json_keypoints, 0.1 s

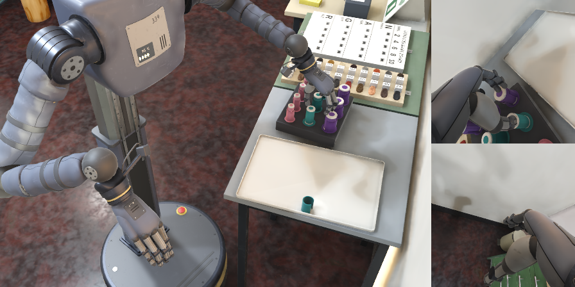R 405 -304 283, 0 0 -100, 100 0 0, 96, tips 15 -12 123, 21 106 124, 4 106 125, -13 107 122, -28 104 102. L 366 462 147, 0 2 -100, -99 -15 0, 55, tips 15 -11 124, 24 -81 125, 6 -81 125, -10 -40 66, -21 -39 60. Base. Camera 946 -647 1234, -48 50 -72, 74 67 -3
{"right": {"points": [404.7, -304.2, 403.0, 346.7, -304.2, 283.0, 462.7, -304.2, 283.0], "thumb": [14.9, -12.0, 123.1], "index": [21.1, 105.6, 124.2], "middle": [3.9, 106.3, 125.3], "ring": [-12.5, 106.7, 121.6], "little": [-28.2, 104.3, 102.2]}, "left": {"points": [366.2, 459.6, 267.4, 329.2, 456.2, 147.3, 403.4, 467.4, 147.6], "thumb": [15.0, -11.3, 124.0], "index": [23.8, -81.1, 125.3], "middle": [6.0, -81.5, 124.7], "ring": [-10.1, -40.1, 65.8], "little": [-21.2, -39.3, 59.5]}, "base": [0.0, 0.0, 0.000]}

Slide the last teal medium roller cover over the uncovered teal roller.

{"right": {"points": [404.8, -304.5, 402.7, 346.8, -304.5, 282.8, 462.8, -304.5, 282.7]}, "left": {"points": [386.7, 427.5, 260.2, 349.5, 429.0, 140.2, 424.4, 428.3, 140.3], "thumb": [15.1, -11.4, 124.0], "middle": [5.9, -81.6, 124.7], "ring": [-10.2, -40.2, 66.0], "little": [-20.8, -39.3, 59.5]}}
